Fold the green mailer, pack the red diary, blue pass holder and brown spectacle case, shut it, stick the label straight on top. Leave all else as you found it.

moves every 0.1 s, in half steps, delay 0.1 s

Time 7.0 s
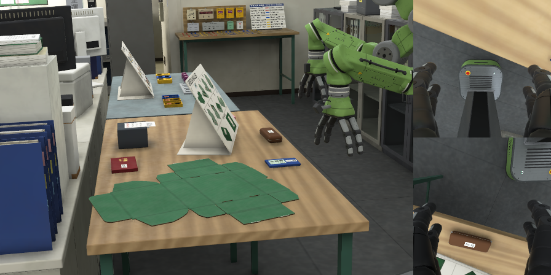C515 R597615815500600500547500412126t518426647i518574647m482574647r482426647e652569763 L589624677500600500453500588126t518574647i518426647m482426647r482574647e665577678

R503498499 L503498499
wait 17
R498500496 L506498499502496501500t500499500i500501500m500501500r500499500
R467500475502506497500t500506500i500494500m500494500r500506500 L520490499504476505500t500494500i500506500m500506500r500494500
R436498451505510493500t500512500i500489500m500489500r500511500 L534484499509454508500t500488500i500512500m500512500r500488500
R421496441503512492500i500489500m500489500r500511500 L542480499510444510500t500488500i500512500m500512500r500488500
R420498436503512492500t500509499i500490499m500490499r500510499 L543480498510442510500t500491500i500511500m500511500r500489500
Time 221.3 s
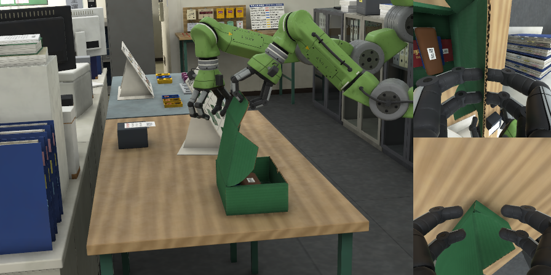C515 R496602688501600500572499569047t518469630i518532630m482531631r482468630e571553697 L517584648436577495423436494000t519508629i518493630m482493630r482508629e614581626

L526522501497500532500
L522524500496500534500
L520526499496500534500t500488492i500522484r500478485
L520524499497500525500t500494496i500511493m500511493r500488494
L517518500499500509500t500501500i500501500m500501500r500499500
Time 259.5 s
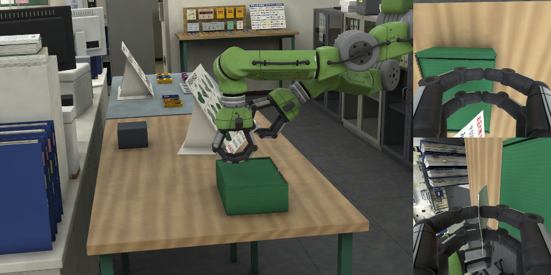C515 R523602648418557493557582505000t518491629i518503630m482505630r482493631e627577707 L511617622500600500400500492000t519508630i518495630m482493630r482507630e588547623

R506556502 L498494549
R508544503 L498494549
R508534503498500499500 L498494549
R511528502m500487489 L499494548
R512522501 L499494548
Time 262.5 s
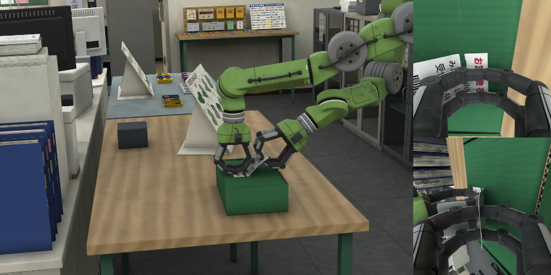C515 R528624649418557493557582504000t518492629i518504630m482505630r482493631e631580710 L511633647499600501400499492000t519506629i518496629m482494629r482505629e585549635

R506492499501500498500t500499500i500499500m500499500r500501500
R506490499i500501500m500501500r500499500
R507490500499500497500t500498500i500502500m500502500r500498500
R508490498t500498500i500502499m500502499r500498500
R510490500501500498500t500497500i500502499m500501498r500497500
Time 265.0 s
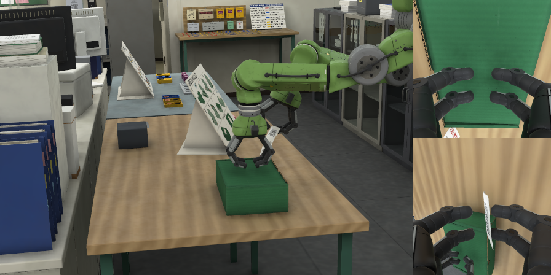C515 R542617700458590495590543507022t518481630i518519631m482518631r482481631e642576722 L523629648499600500400499492021t519519631i518482631m482481631r482519630e599559634

Rm500501500 L524514500
L514522500
L507524500
L503522499
L503514499
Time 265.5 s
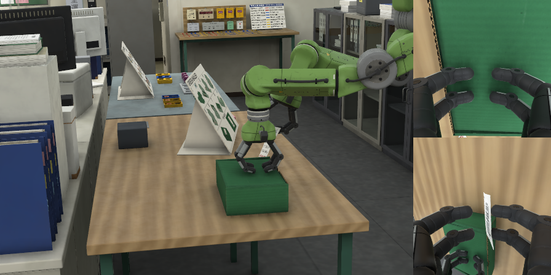C515 R542617700458591496590543507022t518481630i518519631m482519631r482481631e642576722 L528633649500600500400500492021t519519630i518482631m482481631r482519630e603561634

hold
Lr500502502
Lt499501502i500499501
Lt499502502
Lm500500501r500503502
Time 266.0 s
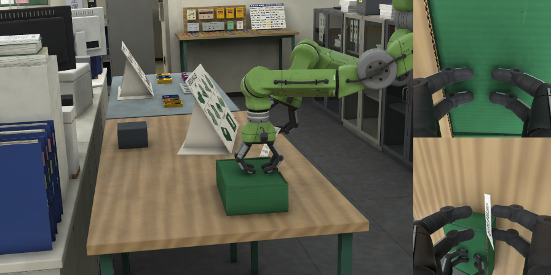C515 R542617700458590496590543507022t518481630i518519631m482519631r482481631e641576722 L528634649499600500400499492020t519518629i518481630m482481630r482518630e603561634

L506512499
hold
Rm500500499 Lt500503503r500504503
Lm500499501
hold
hold
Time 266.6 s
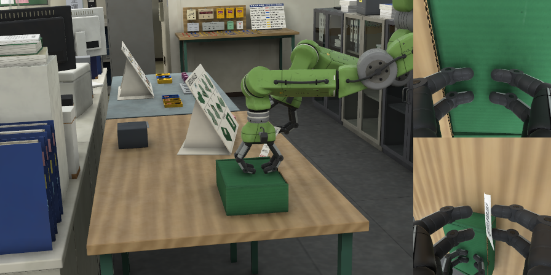C515 R542617700458590496590543507022t518481630i518519631m482519630r482481631e641576722 L528634649499600500400499492020t518518630i518481630m482481630r482518630e603561634

Li500498501
Lt501504504i500498502m500499502r500505504
Rm500501501
hold
Lr500505503
Lt500504503r500505503
hold
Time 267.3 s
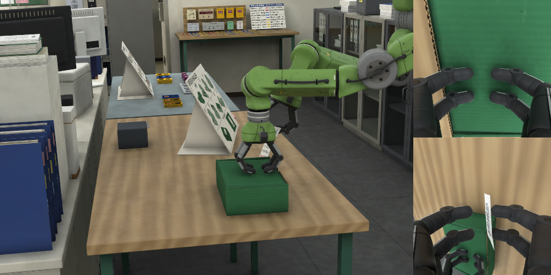C515 R542617700458590496590543507022t518481630i518519631m482520631r482481631e641576722 L528633649499600500400499492021t519518631i518481631m482481631r482518631e603561634

Lt500505503
Rm500499500 Lm500498501
Lr500506503
R498500499
R497500498
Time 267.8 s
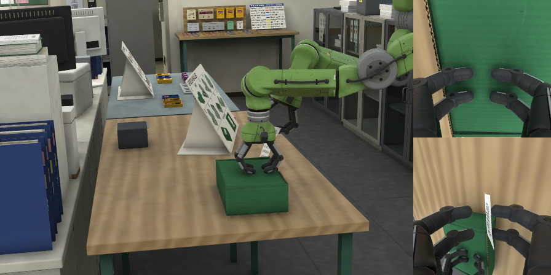C515 R542617700458590496590543507022t518481630i518519631m482519631r482481631e641576722 L528633649499600500400499492021t519518630i518481631m482481631r482518631e603561634

Lm500498500
hold
R500500500 Lt499505503
Li500498501
Rt500505501i500495500r500506500 L504500498r500506503
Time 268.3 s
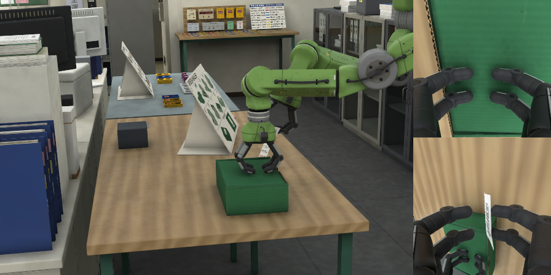C515 R542617700458590496590543507022t518481630i518519631m482519631r482481631e641576722 L528633649499600500400499492022t518519630i518481631m482480631r482519631e603561634

L504472498499502497500
Ri500495500 L498452492499510497500t500505503i500499500r500506502
Rt500503500i500494500r500506500 L493450485500522500500t501499499i500500499r500499499
Rt500503500i500495500r500506500 L488464475499538502500t501497498r500496498
Rt500503500i500495500r500506500 L484478467499554502500t500496497
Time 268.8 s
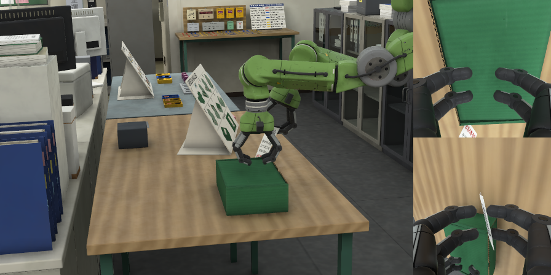C515 R541617700458591496590542507010t518486631i518513631m482519631r482488631e641576722 L527625646499600500400499504028t518523633i518480631m482480631r482524633e604559633

Rt500504500i500494500r500506500 L477484463497562501500r500497498
Rt500504500i500494500r500505500 L476488461497562501500t500499499
Rt500504499r500504499 L476486461499562502500
Rt500504499r500502499 L477488460499564502500
Rt500500499i500498499m500499499r500502499 L478486461498564503500
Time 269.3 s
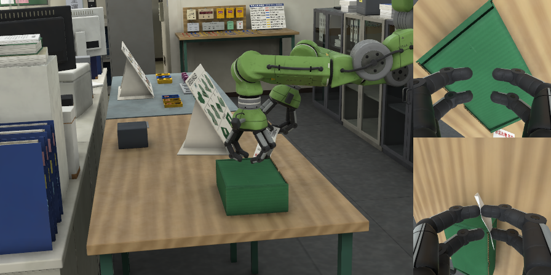C515 R542617700458591496590542507000t518491631i518506631m482519631r482496631e641576722 L520621636498600499418499557024t518520631i518480631m482480631r482520630e599554630

Rt500502498i500494496m500494497r500505497 L478486461498564503500
Rt500504497i500491494m500491496r500508495 L478486461499562502500
Rt500506496i500490493m500490496r500509494 L478488461499562502500
Rm500494498 L476488461498564503500
Rt500507496i500490494 L477486463498564503500
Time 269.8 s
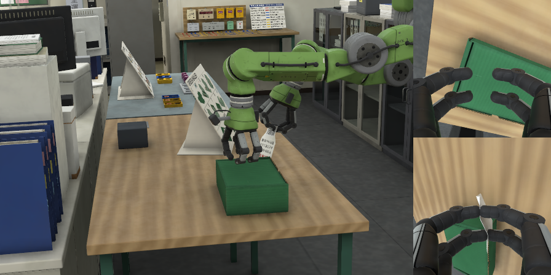C515 R542617700458590496590543507000t518492630i518504630m482513628r482500628e641576722 L514618626496600500465499593024t519520631i518480631m482480631r482520630e594549625

L484488470499548502500
L495494487499524502500
hold
hold
hold
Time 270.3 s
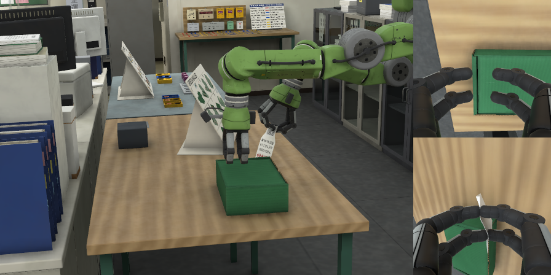C515 R542617699458591496590543507000t518492630i518504630m482513628r482500628e641576722 L511617621495600500493500600024t519520631i518480631m482480631r482520630e591546623

hold
hold
L503500499
R504498501
hold
hold
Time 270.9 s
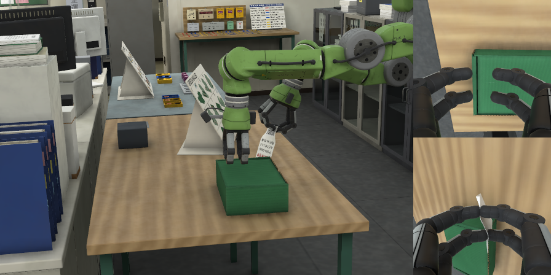C515 R542617700458591496590542507000t518492630i518504630m482513628r482500628e641576722 L511617621495600500492500600024t519520631i518480631m482480631r482520630e591546623

Rm500496499r500507495
R500494500
R500470500
R503446499
R501436496
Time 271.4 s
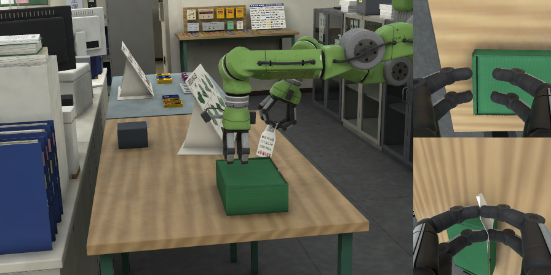C515 R542614700458590496590543507000t518492630i518504630m482514629r482501628e641576722 L511617621495600500492500600024t519520631i518480631m482480631r482520630e591546623

R499438487501502503500
R490450469500506510500
R485468448499510516500
R476484425497512522500
R471496408496516527500
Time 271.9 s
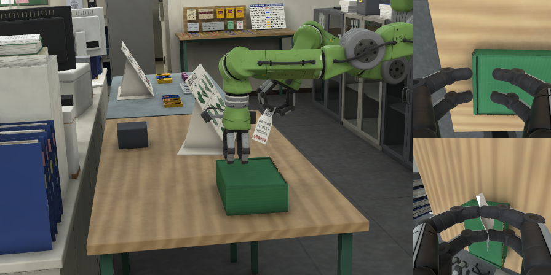C515 R539600691450586498586550502000t518492630i518504630m482514629r482501628e637574721 L511617621495600500492500600024t519520631i518480631m482480631r482520630e591546623

R467502400497518529500
R468502398497518532500
R468502398497516532500
R468504395496516534500
R466504397495516533500
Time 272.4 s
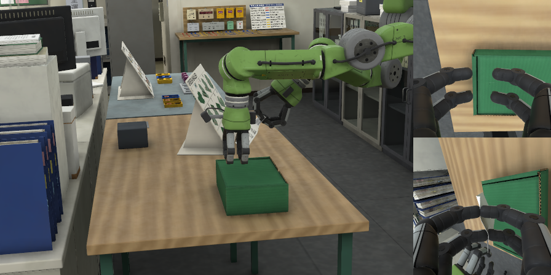C515 R529600664428569507568572488000t518492630i518504630m482514629r482501628e630576712 L511617621495600500492500600024t519520631i518480631m482480631r482520630e591546623

R469502404497516529500
R483500440498510518500
R496500481497502508500
hold
hold
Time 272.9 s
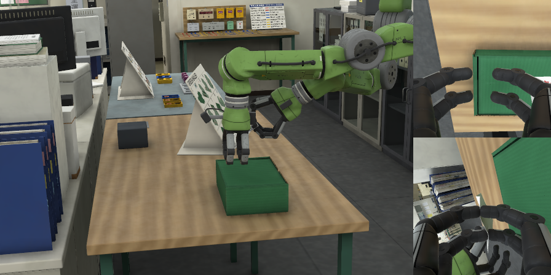C515 R524600648418556513554582480000t518492630i518504630m482514629r482501628e623574700 L511617620495600500492500600024t519520631i518480631m482480631r482520630e591546623

R502498504
hold
R503514499497500501500
R506540499494504501500
R510552500492506502500
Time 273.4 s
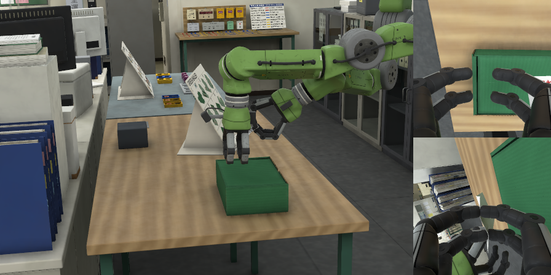C515 R524603648418556512553582479000t518492630i518504630m482514629r482501628e624575700 L511617621495600500492500600024t519520631i518480631m482480631r482520630e591546623

R510548500
R509538501496502502500 L503498507
R508530503497500501500m500496500r500507495 L501498516
R508526503 L496502534
R509524501 L491506559
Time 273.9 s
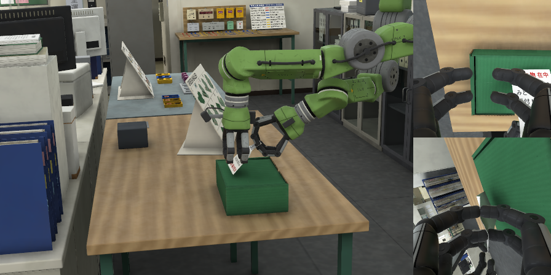C515 R526614648418556512552581474000t518492630i518504630m482514629r482501628e625577701 L510617623495600500492500600024t519520631i518480631m482480631r482520630e591546623

R509522501 L488508577
R511522502 L488506581500498500500
R511522502 L490510575
R511522502 L495516564
R509516501 L501524544
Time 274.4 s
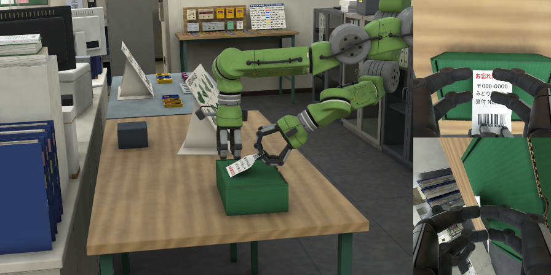C515 R528620648418556512552581474000t518492630i518504630m482514630r482501628e626578702 L507620640495600499491500600024t519520631i518480631m482480631r482520630e586544632

R506508502 L508534520
L511532505
L507516500
hold
hold
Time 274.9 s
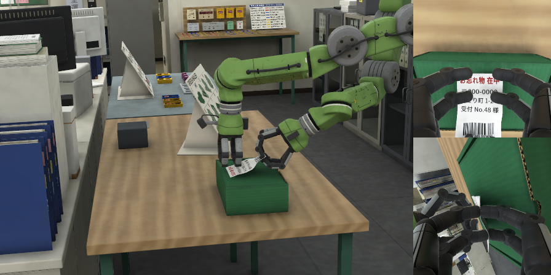C515 R528622648418556512552581474000t518492630i518504630m482514630r482501628e626578702 L508627646495600500491500600024t519520631i518480631m482480631r482520630e585545635

hold
L504508501
L504520501
L504524501
L503524502
L503522502
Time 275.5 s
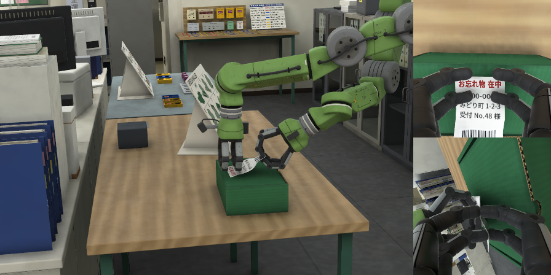C515 R528622648418556512552581474000t518492630i518504630m482514630r482501628e626578702 L508630646495600500491500600024t519520631i518480631m482480631r482520630e584546635

Rm500495498 L504520501
L506516499
Lm500500501r500501502
Lm500500502r500501503
Lr500502503
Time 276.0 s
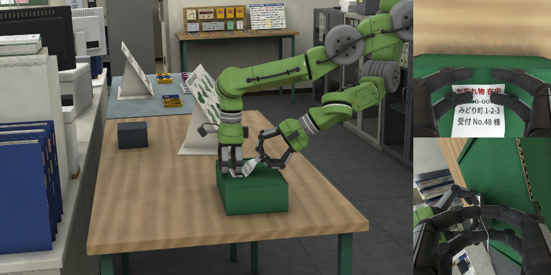C515 R529622648418556512552581474000t518493630i518504631m482514630r482501628e626578702 L507633646495600500491500600024t519520630i518480630m482480629r482519628e583545635

Lr500502504
Lm500500503
Li500500501
Lr500503505
Lm500500503
hold
Lm500500503r500504505
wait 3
Lr500505505
Lm500499503
hold
hold
R501496498t500503498i500494496m500497499r500503497 Lr500506506
R498494499t500499500i500499500m500499500r500501500
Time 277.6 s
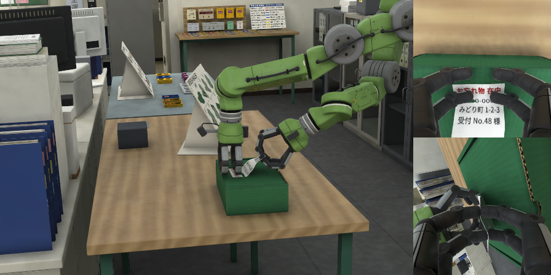C515 R529622648418556512552581474000t518493630i518504631m482514630r482501628e626578702 L507633646495600500491499600024t519520631i518480631m482480630r482519630e582545635

R498492499i500501500m500501500r500499500
R498494499t500499500i500502500m500502500r500498500
R497496501t500498499i500503499m500502499r500498499 Lr500507505
R496496499t500497499i500503499m500503499r500497499 Lm500498502
R497496501t500491499i500511499m500508500r500486501
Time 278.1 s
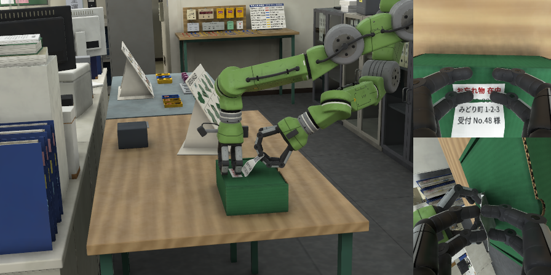C515 R528621648418556512552581474000t518490631i518507631m482516630r482499628e626578702 L507633646495600500491499600024t519520631i518480631m482481631r482519631e582545635

R502496501t500492500i500512500m500509500r500483502
R511498502m500506501 Lr500507505
R522500503501500498500m500501501
R527502504m500498500r500496501 Lm500497503
R529500503499502497500m500496500
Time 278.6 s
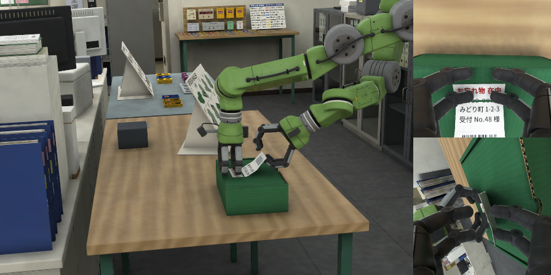C515 R530620648418557512553581474021t518482630i518518630m482524630r482483630e627578703 L507633646495600500491499600024t519520631i518480631m482481630r482520631e582545635

R530502502m500496500
R530502502499500497500
R531504504m500498500 Lm500496503r500508505
R529502503499500497500 Lr500508504
R518502502
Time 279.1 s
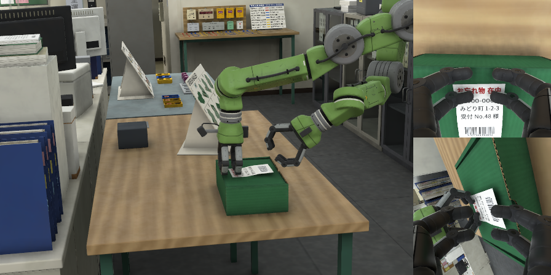C515 R538621649420558512554580474022t518481630i518519631m482520631r482481630e631579706 L507633646495600500491499600024t519520631i518480631m482481630r482520631e582545635

R504500501501500498500
hold
Li500500499
Lm500495503
hold
Lr500508505
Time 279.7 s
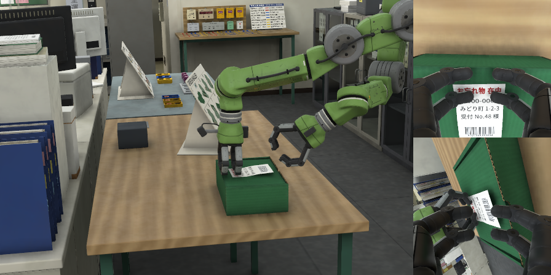C515 R541621649420559512555579474022t518481630i518519631m482519630r482481630e632579707 L507633646495600500491499600024t519520631i518480631m482481630r482520630e582545635

hold
hold
R506500523505488493500 L507506500m500494503r500509505
R512498547508476488500 L507494500m500494504
R518498558511470488500 L509486501m500495503
R518496558511470488500 L512480503
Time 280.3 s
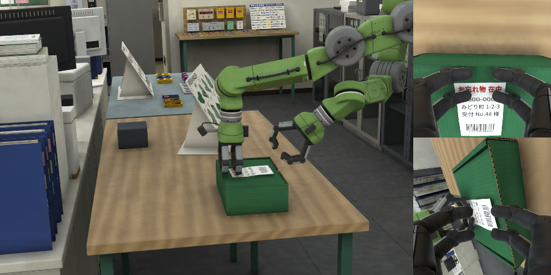C515 R541621654422563507561577482022t518481630i518519631m482519630r482481630e635580713 L508632646496600500491499600024t519520631i518480630m482477632r482523632e583545635

R516494562510472485500 L524480504500500500500m500503498r500500499
R514492565510476482500t500496500i500503500m500503500r500497500 L535486502499500497500m500504497r500494496
R506490572506484480500t500491501i500509500m500508500r500491500e518498517 L543492501499500494500m500504497r500493496e528510498
R497490583504490476500t500489501i500511500m500511500r500489500e510504507 L545496502501500496500r500494497e531510497
R490488593504494473500e506506499 L545502502501500496500e534516497
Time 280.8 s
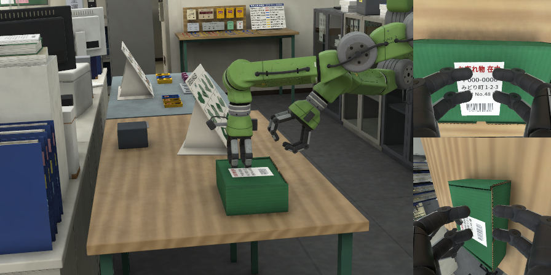C515 R545620673434575495575566505032t518476631i518524631m482523631r482476631e645580725 L516628647497600500492500600024t519520631i518480630m482479631r482523631e591550634

R488488599504498469500 L545504502501500496500m500501500
R485486599504500469500 L544506503
R487486593503502471500 L539508503499500497500
R492490558504502481500 L526514501
R498496520 L513522502
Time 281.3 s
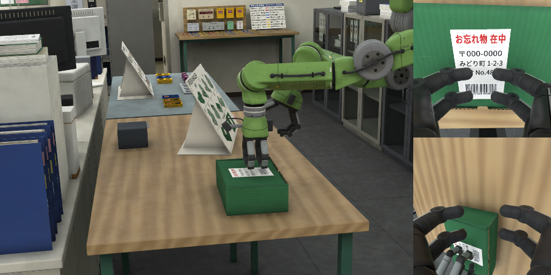C515 R541616698456590495589544508045t518470631i518530631m482530631r482470631e642579722 L526630648499600500491500600024t519520631i518480630m482480631r482521631e601555633

R501500503 L504526501
L503524499
L504516498i500500501
hold
hold
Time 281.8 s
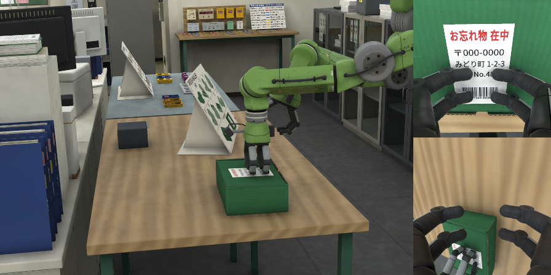C515 R542616699458590497590543508045t518470631i518530631m482530631r482470631e640579722 L527633648499600500492500600023t519519630i518480629m482480630r482520630e601556634

L504514498t500501502
Li500499502r500500501
hold
Li500499503m500499501
hold
Lt500502502
Lt500502503m500499502
Lr500500502
Li500499504
hold
Lr500500501
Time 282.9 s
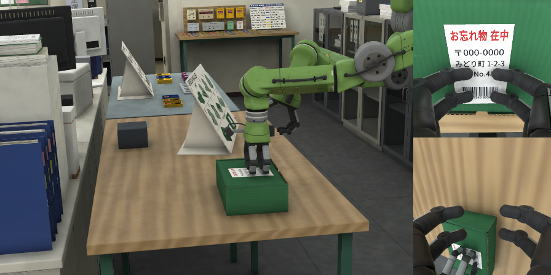C515 R542617699458590497590543508045t518470631i518530631m482530631r482470631e640579722 L527633648499600500491500600023t518519631i518481631m482480631r482520631e601556634

Li500498503
Lt500503502
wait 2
L504500498m500498501
L504482498t500506502i500495503m500496501r500503500
L501462498t499511501i500487501m500491499r500508499
L500444500t500510500i500488499m500490499r500510499
L503440499t500506500i500493498
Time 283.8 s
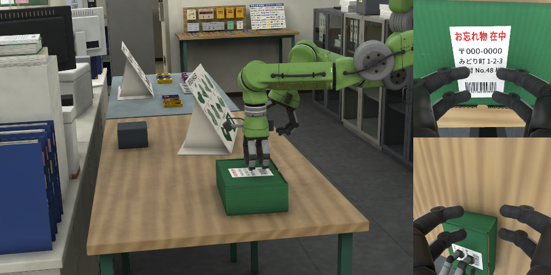C515 R541617699458591497590542508045t518470631i518530631m482530631r482470631e640579722 L526628648499600500491500600038t518528633i518474633m482475631r482524631e602555633

L500442500t500501499i500498498m500496500
L498466499m500499500
L498488499t500499498
hold
hold
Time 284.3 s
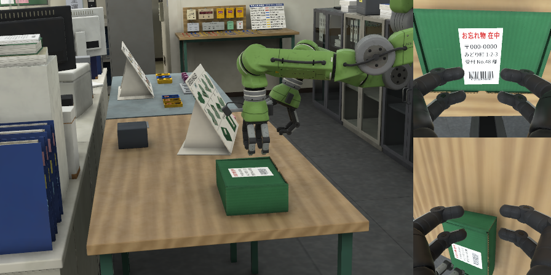C515 R541617699458591497590542508045t518470631i518530631m482530631r482470631e640579722 L526618648500600500491500600045t518531631i518469631m482470631r482530631e602552633

L520494463
L539488425
L546488408501500503500
L545488407
L542488407499500502500
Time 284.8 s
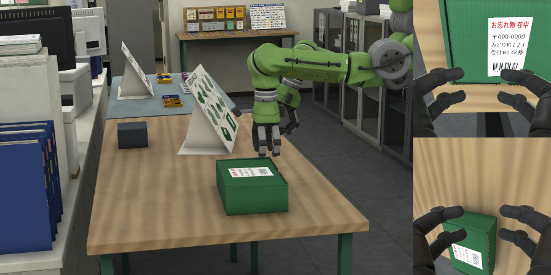C515 R541617699458591497590542508045t518470631i518530631m482530631r482470631e640579722 L533616633498600501491499600045t518530630i518469631m482470631r482530631e610554628

L541488409499500502500
L542488410499500502500
L542488410499500502500
L542486410498500503500
L542488415
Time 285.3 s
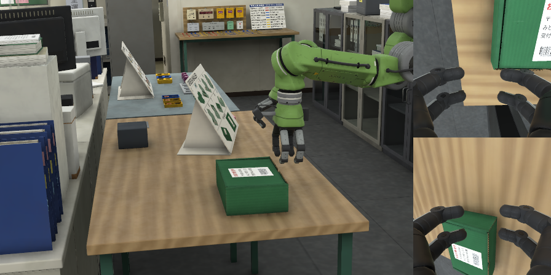C515 R541617699458591497590542508045t518470631i518530631m482530631r482470631e640579722 L543614611496600501492499600045t518530630i518469631m482470631r482530631e622555620

L526492448
L511498481
hold
hold
L501498503
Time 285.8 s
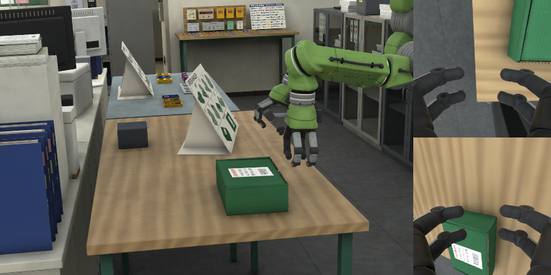C515 R541617699458591497590542508045t518470631i518530631m482530631r482470631e640579722 L548612599495600500492500600045t518530630i518469631m482470631r482530631e626555618

hold
hold
L502498501
hold
hold
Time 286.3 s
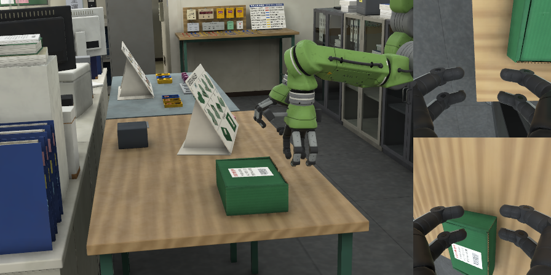C515 R541617699458591497590542508045t518470631i518530631m482530631r482470631e640579722 L548612600495600500491500600045t518530630i518469631m482470631r482530631e626555618

hold
hold
hold
hold
hold
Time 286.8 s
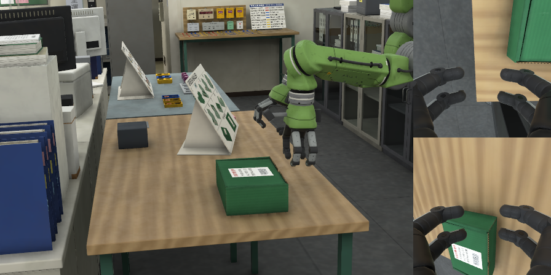C515 R541617699458591497590542508045t518470631i518530631m482530631r482470631e640579722 L548612600495600500491500600045t518530630i518469631m482470631r482530631e626555618

hold
hold
hold
hold
hold
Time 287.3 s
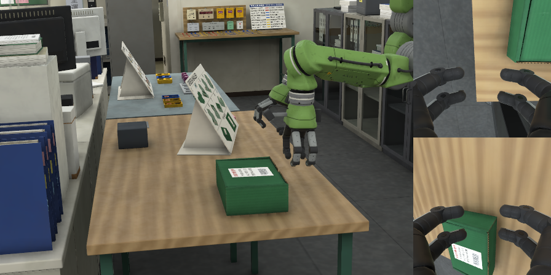C515 R541617699458591497590542508045t518470631i518530631m482530631r482470631e640579722 L548612600495600500491500600045t518530630i518469631m482470631r482530631e626555618

done
